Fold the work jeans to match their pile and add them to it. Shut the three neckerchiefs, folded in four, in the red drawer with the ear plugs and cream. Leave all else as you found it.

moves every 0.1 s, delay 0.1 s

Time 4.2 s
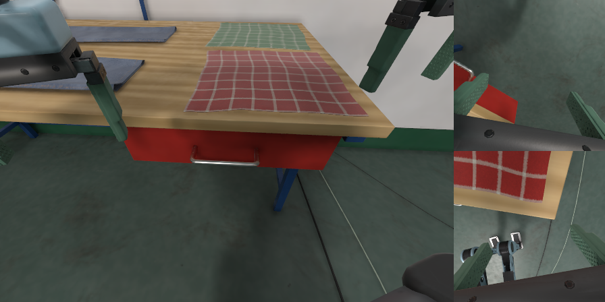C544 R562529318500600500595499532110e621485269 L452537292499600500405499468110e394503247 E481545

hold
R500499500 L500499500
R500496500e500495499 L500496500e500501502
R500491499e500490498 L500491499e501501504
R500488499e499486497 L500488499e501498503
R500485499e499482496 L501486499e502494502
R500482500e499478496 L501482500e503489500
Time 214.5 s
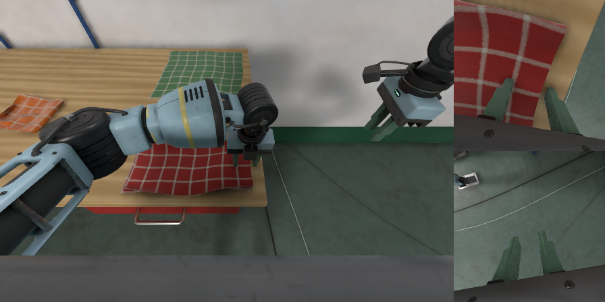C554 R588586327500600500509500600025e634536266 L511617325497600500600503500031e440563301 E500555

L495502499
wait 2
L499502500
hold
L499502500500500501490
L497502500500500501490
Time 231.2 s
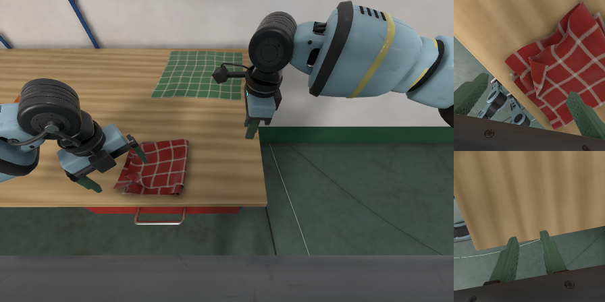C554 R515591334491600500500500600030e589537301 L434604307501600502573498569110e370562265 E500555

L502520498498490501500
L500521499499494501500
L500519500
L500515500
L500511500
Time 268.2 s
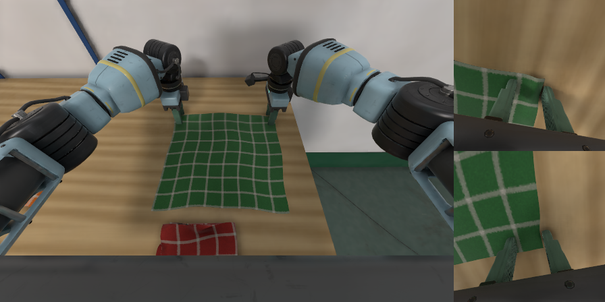C554 R539618371500600500499500600023e575551304 L458617371500600499499501600023e426561301 E500555

R500503497 L499504497
hold
hold
hold
R500503498500500500490 L499504498500500500490
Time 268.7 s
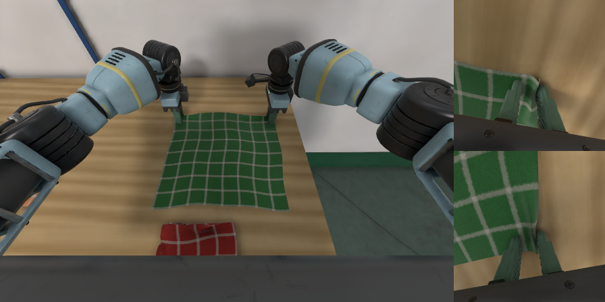C554 R539618370500600500499500600023e576551303 L458617370500600500499500600022e425561301 E500555

R500503496500500500490 L499503496500500500490
R501503496500500500493 L500503496500500500490
R500503497499500501494 L500503497500500500494
R500503498499500501495 L499503498500500500494
R500503499500500500500 L499503499
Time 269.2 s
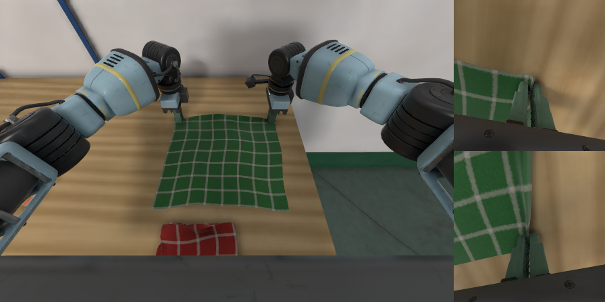C554 R539618368500600500499500600004e578551303 L458617369500600500499500600004e423562300 E500555

hold
hold
hold
hold
R501497498501500500500e506494500 L499498498
R501491496502500500500 L499492496501500500500
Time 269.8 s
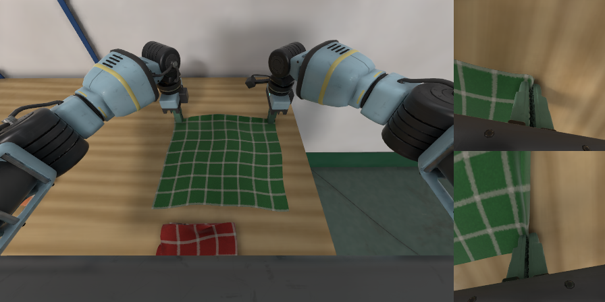C554 R539617368500600501499499600002e579550303 L457617368500600500499500600003e422562300 E500555

R501484493503500500500 L499485493503500500495
R501482490503500500500 L499482491504500500500
R501482489504500500500 L499482489505500500500
R501483488505500500500 L498483488505500500500
R500485487505500500500 L498485487504500500500
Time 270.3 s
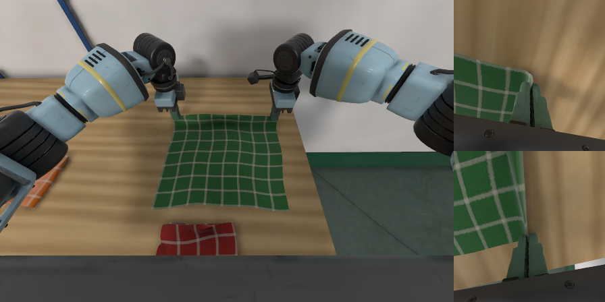C554 R539608363500600509499491600002e590545301 L457608363500600509499491600002e411562297 E500555

R500485486504500500500 L499486486504500500500
R501486485505500500500 L499486485505500500500
R501487484506500500500 L498487485505500500500
R501488484506500500500e518490492 L498488484506500500500
R501489484506500500500 L498489484506500500500
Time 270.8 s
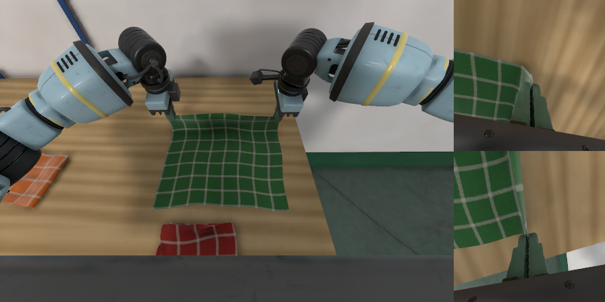C554 R539601354500598519499481598002e600541297 L457600355500598519499481598002e402562293 E500555

R501491485505500500500 L498491486505500500500e485497493
R501492487505500500500 L498492487505499501500
R501495490504500500500 L499494490504499501500
R501498493 L499497493502500500500
R501499497501501499500 L498499498501500500500
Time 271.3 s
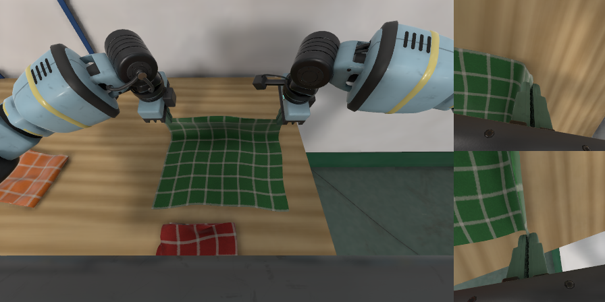C554 R539597348499596527499473596002e605539294 L456596348500596527499473596002e396561290 E500555

hold
hold
hold
B495500500
B483501500
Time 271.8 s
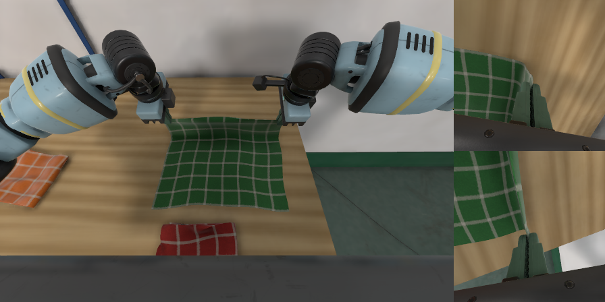C554 R539597347500596528499472596002e605538293 L456596348500596527499473596002e395561289 E500555

L499499499 B468501500
B456502500
R501498497500500500500 B450502500
B451502500
B461502500
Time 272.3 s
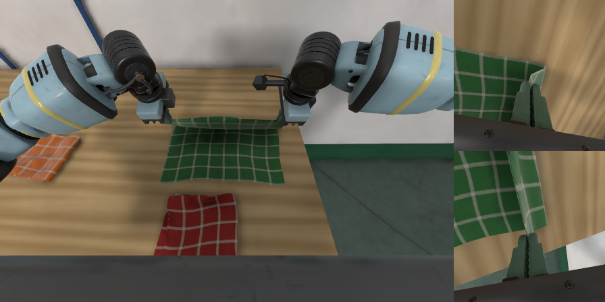C554 R539596348499596528499472596002e605539294 L456596348500596528499472596002e395561290 E500555

B477501500
hold
hold
hold
hold
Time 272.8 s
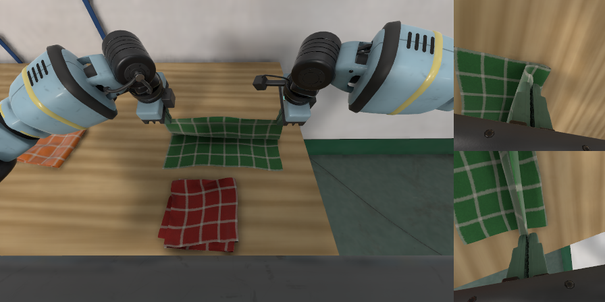C554 R539597347499596528499472596002e605538293 L456596348500596527499473596002e395561289 E500555

hold
hold
hold
hold
hold
